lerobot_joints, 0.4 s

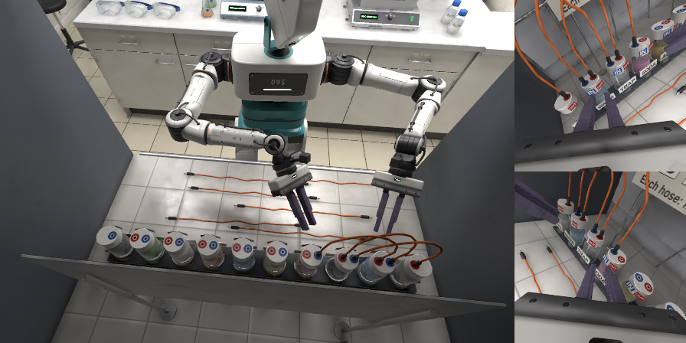R joints 92 16 -88 94 47 -59 46, 619 86 159, 71 40 -58, 60 -77 21, 21. L joints 93 70 -91 105 71 -39 5, 635 305 159, 79 -27 -56, -48 -83 -28, 21. Torso joints 361. Base. Camera 930 -69 907, -55 0 -83, -1 100 1
{"right_j1.pos": 91.6, "right_j2.pos": 15.7, "right_j3.pos": -87.5, "right_j4.pos": 93.6, "right_j5.pos": 46.6, "right_j6.pos": -59.4, "right_j7.pos": 45.6, "right_grip.pos": 17, "left_j1.pos": 93.4, "left_j2.pos": 70.3, "left_j3.pos": -90.8, "left_j4.pos": 104.6, "left_j5.pos": 71.0, "left_j6.pos": -38.8, "left_j7.pos": 5.4, "left_grip.pos": 17, "t1.pos": 361.0, "forward.pos": 0.0, "left.pos": 0.0, "turn_left.pos": 0.0}

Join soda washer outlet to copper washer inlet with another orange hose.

{"right_j1.pos": 96.3, "right_j2.pos": 19.1, "right_j3.pos": -87.2, "right_j4.pos": 93.4, "right_j5.pos": 66.2, "right_j6.pos": -64.6, "right_j7.pos": 26.8, "right_grip.pos": 17, "left_j1.pos": 100.1, "left_j2.pos": 66.8, "left_j3.pos": -92.8, "left_j4.pos": 99.6, "left_j5.pos": 86.6, "left_j6.pos": -52.9, "left_j7.pos": -16.8, "left_grip.pos": 17, "t1.pos": 362.5, "forward.pos": 0.0, "left.pos": 0.0, "turn_left.pos": 0.0}
